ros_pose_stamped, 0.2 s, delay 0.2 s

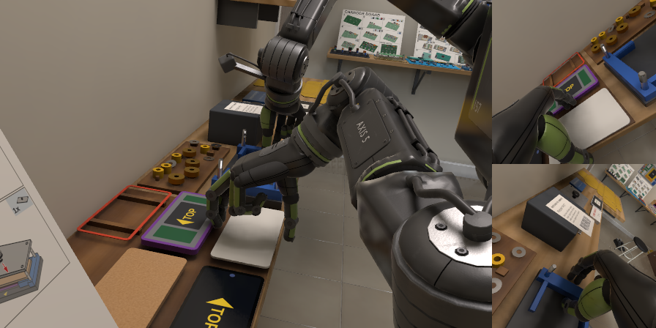R 431 -145 34, 7 -2 -100, -6 -100 1, 30, tips 15 24 125, 24 69 126, 6 69 126, -10 40 66, -21 39 61. L 403 160 27, 4 0 -100, -100 1 -4, 84, tips 15 3 125, 23 -96 126, 7 -96 125, -10 -40 66, -21 -39 60. Base. Camera 330 717 327, 15 -92 -35, -98 -20 10
right_pose: {position: {x: 0.4314, y: -0.1455, z: 0.0341}, orientation: {x: 0.999, y: -0.028, z: 0.033, w: 0.007}}
right_gripper: {position: 0.0301}
right_thumb: {thumb_x: 0.0148, thumb_y: 0.0243, thumb_z: 0.1247}
right_index: {index_x: 0.0237, index_y: 0.0694, index_z: 0.1260}
right_middle: {middle_x: 0.0064, middle_y: 0.0694, middle_z: 0.1258}
right_ring: {ring_x: -0.0099, ring_y: 0.0403, ring_z: 0.0660}
right_little: {little_x: -0.0206, little_y: 0.0394, little_z: 0.0608}
left_pose: {position: {x: 0.4029, y: 0.1597, z: 0.0272}, orientation: {x: -0.702, y: 0.712, z: -0.014, w: 0.011}}
left_gripper: {position: 0.0840}
left_thumb: {thumb_x: 0.0147, thumb_y: 0.0029, thumb_z: 0.1248}
left_index: {index_x: 0.0233, index_y: -0.0960, index_z: 0.1256}
left_middle: {middle_x: 0.0067, middle_y: -0.0963, middle_z: 0.1253}
left_ring: {ring_x: -0.0097, ring_y: -0.0403, ring_z: 0.0658}
left_little: {little_x: -0.0209, little_y: -0.0385, little_z: 0.0595}
base: {forward: 0.0000, left: 0.0000, turn_left: 0.000}

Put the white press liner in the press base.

right_pose: {position: {x: 0.4312, y: -0.1460, z: 0.0324}, orientation: {x: 0.999, y: -0.027, z: 0.036, w: 0.007}}
right_thumb: {thumb_x: 0.0150, thumb_y: 0.0237, thumb_z: 0.1246}
right_index: {index_x: 0.0237, index_y: 0.0693, index_z: 0.1260}
right_middle: {middle_x: 0.0065, middle_y: 0.0701, middle_z: 0.1258}
right_ring: {ring_x: -0.0101, ring_y: 0.0401, ring_z: 0.0654}
right_little: {little_x: -0.0206, little_y: 0.0395, little_z: 0.0597}
left_pose: {position: {x: 0.4020, y: 0.1593, z: 0.0184}, orientation: {x: -0.702, y: 0.712, z: -0.013, w: 0.011}}
left_thumb: {thumb_x: 0.0148, thumb_y: 0.0028, thumb_z: 0.1248}
left_index: {index_x: 0.0233, index_y: -0.0962, index_z: 0.1256}
left_middle: {middle_x: 0.0067, middle_y: -0.0967, middle_z: 0.1254}
left_ring: {ring_x: -0.0098, ring_y: -0.0403, ring_z: 0.0658}
left_little: {little_x: -0.0207, little_y: -0.0385, little_z: 0.0595}
base: {forward: 0.0001, left: 0.0000, turn_left: 0.000}
